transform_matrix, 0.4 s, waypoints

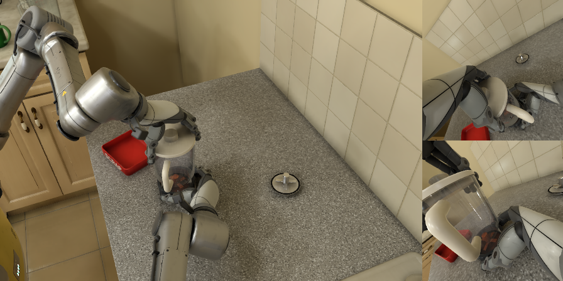R 548 -67 24, -38 82 -42, 91 42 -1, 85, tips 10 1 134, 25 101 136, 7 102 135, -11 47 60. L 543 -72 149, 1 5 -100, -95 -31 -3, 100, tips 10 3 134, 26 -115 133, 7 -110 136, -10 -109 132. Base. Camera 380 -735 768, 27 70 -67, 91 -40 -5
right matrix: -0.170 0.908 -0.383 0.548 0.383 0.419 0.823 -0.067 0.908 -0.007 -0.419 0.024; gripper: 0.085; thumb: 0.010 0.001 0.134; index: 0.025 0.101 0.136; middle: 0.007 0.102 0.135; ring: -0.011 0.047 0.060
left matrix: 0.314 -0.949 0.014 0.543 -0.949 -0.313 0.046 -0.072 -0.039 -0.028 -0.999 0.149; gripper: 0.100; thumb: 0.010 0.003 0.134; index: 0.026 -0.115 0.133; middle: 0.007 -0.110 0.136; ring: -0.010 -0.109 0.132
base: 0.000 0.000 0.000

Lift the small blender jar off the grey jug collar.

right matrix: -0.173 0.908 -0.381 0.551 0.380 0.419 0.825 -0.073 0.908 -0.002 -0.418 0.025; gripper: 0.088; thumb: 0.010 -0.001 0.133; index: 0.025 0.103 0.136; middle: 0.007 0.103 0.135; ring: -0.011 0.047 0.061
left matrix: 0.314 -0.950 0.003 0.543 -0.949 -0.313 0.040 -0.072 -0.037 -0.016 -0.999 0.151; gripper: 0.085; thumb: -0.002 -0.046 0.131; index: 0.022 -0.092 0.138; middle: 0.007 -0.087 0.136; ring: -0.007 -0.098 0.134
